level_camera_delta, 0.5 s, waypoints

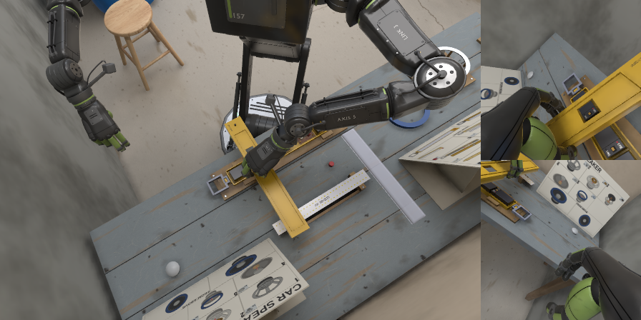R -425 795 403, 1 100 0, 50 0 -87, 42, tips 15 18 124, 23 75 125, 6 75 125, -10 41 66, -21 39 60. L -14 854 320, 2 100 -2, 89 -1 46, 51, tips 15 -14 124, 23 -80 125, 6 -80 125, -10 -43 56, -22 -42 51. Base. Camera 951, -8 93 37, 100 8 0

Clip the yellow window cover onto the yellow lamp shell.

R500500500500500500499t500500500i500500500r500500500l500500500 L530501542500567500485t501482497i499509499m500510498r500500500l501500501 B500500500
